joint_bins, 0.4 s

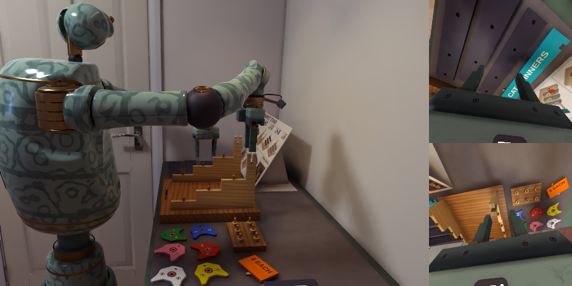R joints 95 20 -77 72 133 -129 104, 546 -116 253, -1 0 -100, -9 -100 0, 40. L joints 70 52 -69 83 111 -109 -17, 513 362 94, -1 0 -100, 98 18 -1, 69. Torso joints 393. Base. Camera 202 -1038 504, 24 94 -24, 97 -24 2

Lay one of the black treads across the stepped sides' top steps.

114 119 128 118 104 143 122 93 115 116 135 110 111 140 60 159 128 128 128 128
